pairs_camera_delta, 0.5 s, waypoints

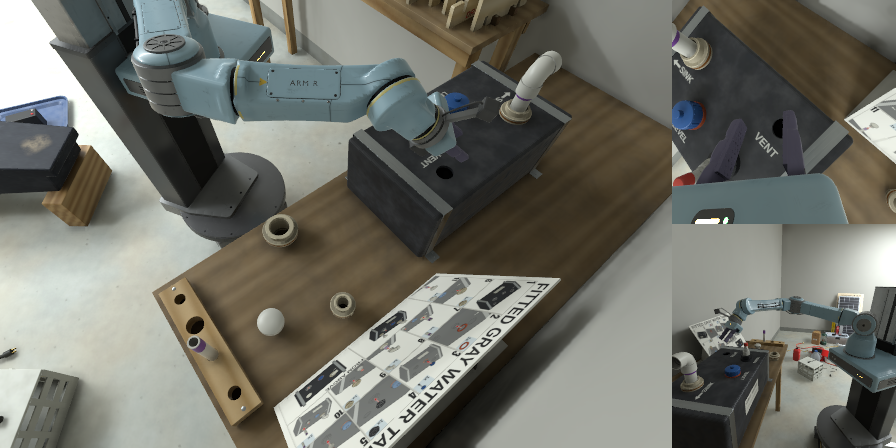R 219 -125 633, 73 30 61, 2 88 -47, 45. Camera 729, -1 -51 -86

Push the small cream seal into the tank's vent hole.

position x=-141 y=+135 z=-12 rotation rx=-1.2 ry=+11.6 rz=+25.1
